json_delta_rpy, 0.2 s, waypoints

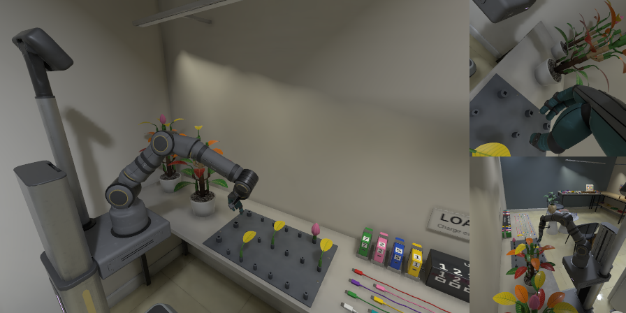R 345 -327 208, 24 -7 -97, 30 95 0, 31, tips 12 17 104, 21 61 106, 5 61 105. Base. Camera -262 -802 715, 74 59 -34, 62 -78 -2

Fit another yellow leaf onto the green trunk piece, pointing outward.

{"arm": {"position": {"x": -29.5, "y": -33.3, "z": -64.8}, "rotation": {"roll": -0.6, "pitch": -1.5, "yaw": 13.2}, "thumb": {"thumb_x": -0.2, "thumb_y": 0.0, "thumb_z": 0.0}, "index": {"index_x": 0.0, "index_y": 0.1, "index_z": 0.0}, "middle": {"middle_x": 0.0, "middle_y": -0.4, "middle_z": 0.0}}, "base": {"forward": 0.0, "left": -0.1, "turn_left": 0.0}}
